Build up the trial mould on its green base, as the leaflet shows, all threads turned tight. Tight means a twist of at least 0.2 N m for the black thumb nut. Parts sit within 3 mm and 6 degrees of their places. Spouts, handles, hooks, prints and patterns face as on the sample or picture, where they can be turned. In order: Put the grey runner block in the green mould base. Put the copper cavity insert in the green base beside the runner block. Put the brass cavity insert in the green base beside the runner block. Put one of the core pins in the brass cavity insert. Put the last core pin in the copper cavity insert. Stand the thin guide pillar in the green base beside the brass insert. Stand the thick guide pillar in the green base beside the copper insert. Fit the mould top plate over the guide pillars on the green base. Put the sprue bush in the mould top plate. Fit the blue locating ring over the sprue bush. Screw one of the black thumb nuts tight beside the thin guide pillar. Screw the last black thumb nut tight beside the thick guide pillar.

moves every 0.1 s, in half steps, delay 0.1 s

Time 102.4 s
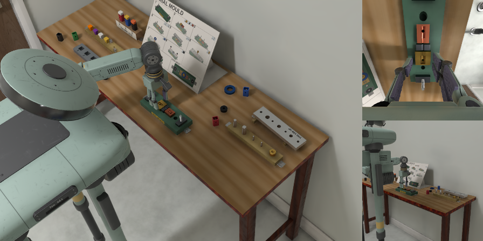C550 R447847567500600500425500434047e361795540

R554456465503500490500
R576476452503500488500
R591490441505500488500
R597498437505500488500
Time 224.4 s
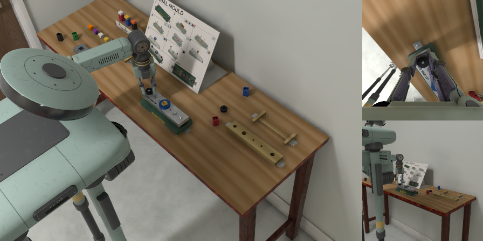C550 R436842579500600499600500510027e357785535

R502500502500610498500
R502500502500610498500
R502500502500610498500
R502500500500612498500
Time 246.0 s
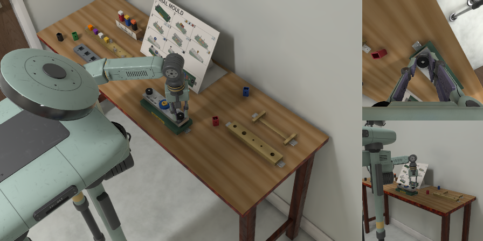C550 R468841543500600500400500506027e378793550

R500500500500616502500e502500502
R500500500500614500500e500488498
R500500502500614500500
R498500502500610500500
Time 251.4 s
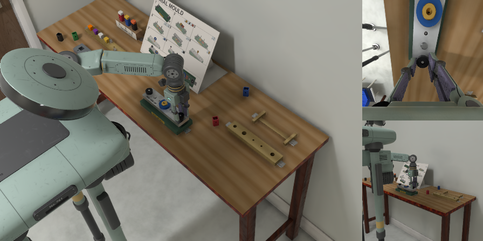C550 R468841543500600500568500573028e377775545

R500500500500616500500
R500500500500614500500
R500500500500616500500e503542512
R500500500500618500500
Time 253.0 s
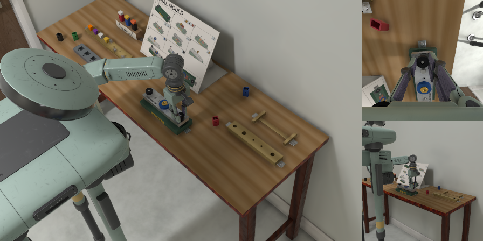C550 R468842543500600500415500447027e378795550

R500500500500614500500
R500500500500616500500e500492498
R500500500500616500500e500488498
R500500500500616500500
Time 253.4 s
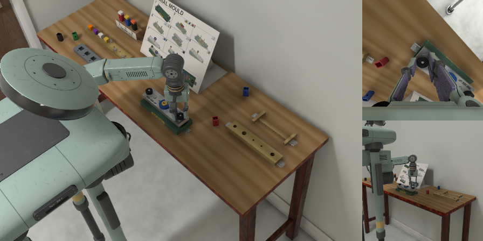C550 R467842543500600500404500527027e378794550

R500500500500616500500
R500500500500614500500
R500500500500608500500
R500500500500598500500
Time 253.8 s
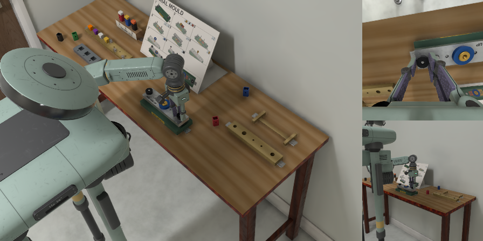C550 R467842543500600500455500589027e379797550

R500500500500560500500
hold
hold
hold
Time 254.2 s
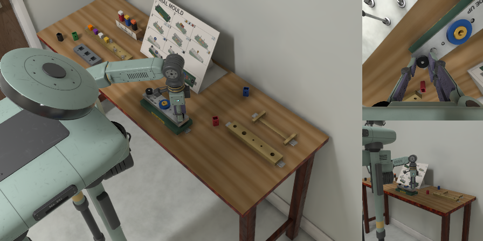C550 R467842543500600500500500600027e380800551

R500500500500498500510
R500500500500492500500
R500500500500458500500
R500500500500420500500e494468494
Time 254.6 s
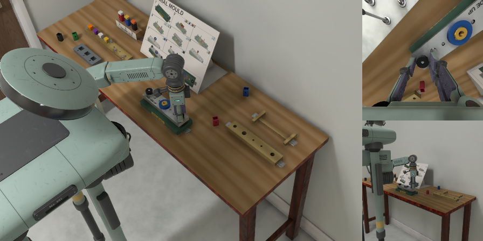C550 R467842543500600500498500600032e380800551

R500500500500394500500e487434487
R500498500500388500500
R500498500500386500500
R500500500500384500500
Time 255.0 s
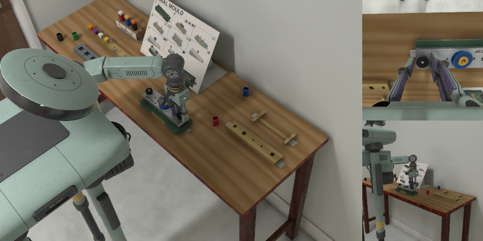C550 R468842543500600500436500577037e378790549

R500500500500386500500e495456488
R500500500500382500500e496470492
R500500500500384500500
R500502500500386500500
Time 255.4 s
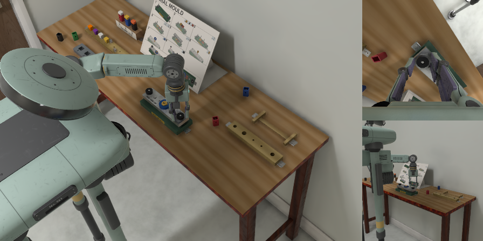C550 R468842543500600500400500493037e377782547

R498500500500386500500
R500498500500382500500
R500498500500384500500e500480492
R500500500502386500500e500492496
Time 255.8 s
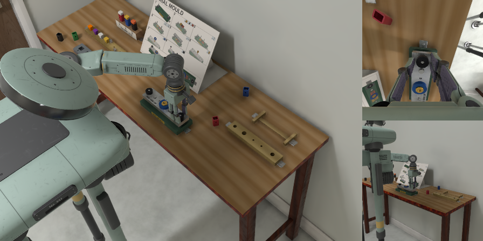C550 R467842543500600500430499428037e377776545

R500500500502386500500e498508502
R500500500500386500500
R500500500500386500500e500504502
R500500500500384500500e500500500
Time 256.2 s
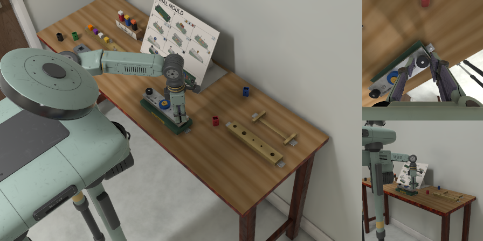C550 R468842543500600500506500400037e377774544

R500500500500386500500e502506502
R500500500500384500500e500500500
R500500500500386500500e500506502
R500500500500386500500e502506502
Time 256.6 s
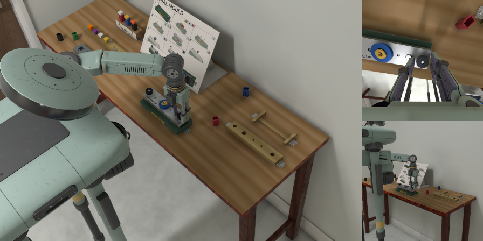C550 R468842543500600500585500447037e377775545

R500500500500386500500e500496498
R500500500500384500500e500502500
R500500500500384500500e502494498
R500500500500384500500e502506502
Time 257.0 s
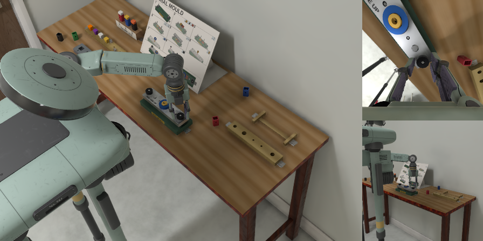C550 R467842543500600500599500515037e377775545

R500500500500390502500e502502502
R500500500500402500500
R500500500500438500500
hold
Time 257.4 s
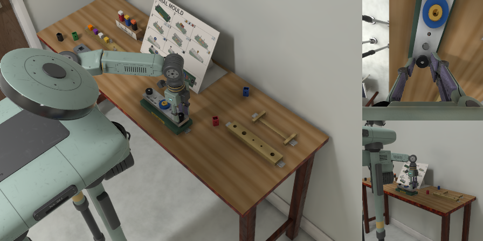C550 R468842543500600500553500585037e377774544

hold
hold
R500500500500502500462
hold
R500500500500504500500
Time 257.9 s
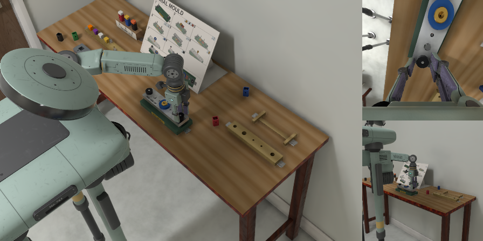C550 R467842543500600500550500587036e377773544

R500500500500512500500
R502500502500544500500
R502500502500580500500
R502500500500604500500
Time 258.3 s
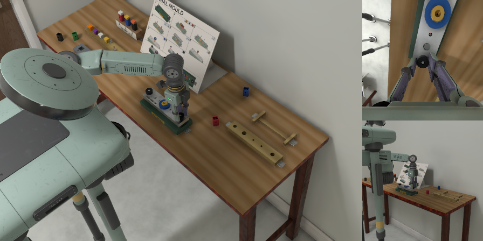C550 R467842543500600499556501583028e377774544

R500500500500612498500e501546514
R500500500500616498500
R500500500500618498500
R502500500500614498500
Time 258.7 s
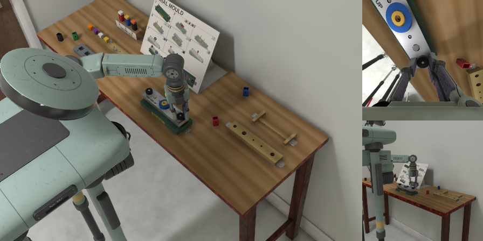C550 R467842543499600500599501512027e377783547

R502500500500614500500
R500500500500616500500
R500500500500618500500e500538508
R500500500498614500500
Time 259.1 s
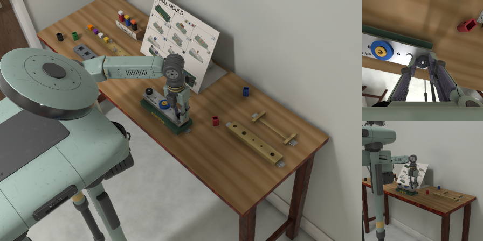C550 R467842543500600500576501434027e378789549

R500500500498614500500e498512502
R500500500498614500500e496494498
R500500500498614500500
R500500500498616500500e496502500
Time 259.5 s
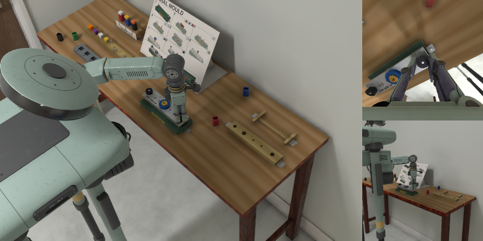C550 R468842543500600500503500400027e378793550

R500500500498616500500e496492498
R498500500498614500500
R498500500498616500500e500514502
R498500500498614500500e500494498
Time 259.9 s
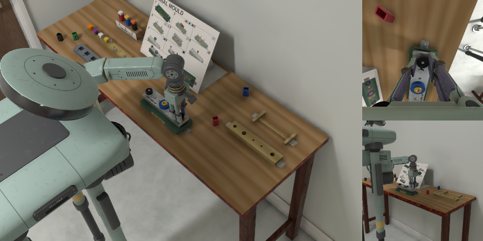C550 R468842543500600500428500431027e378793550

R498500500498618502500
R498500500500614502500
R498500500500616502500e502494500
R500500502500616502500e500488500
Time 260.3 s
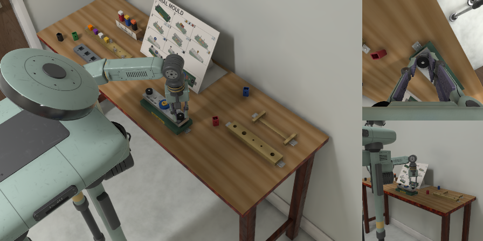C550 R468842543500600500400500507027e378795550

R500500502500614502500
R500500502500614502500
R500500502500614500500
R500500502500610500500
